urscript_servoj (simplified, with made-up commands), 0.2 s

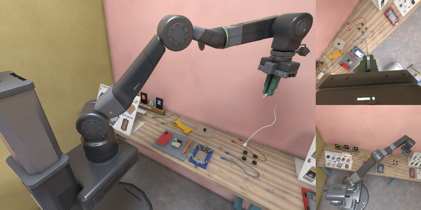R joints 48 51 28 -3 100 -7, 457 -547 450, -2 -5 -100, -65 -76 5, 8. Torso joints 439. Base. Camera -228 -478 711, 72 45 -52, 54 -84 2
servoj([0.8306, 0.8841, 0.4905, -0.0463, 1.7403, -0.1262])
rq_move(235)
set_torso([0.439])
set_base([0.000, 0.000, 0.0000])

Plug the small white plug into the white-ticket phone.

servoj([0.8294, 0.8799, 0.4851, -0.0473, 1.7400, -0.1308])
rq_move(254)
set_base([0.000, 0.000, 0.0001])
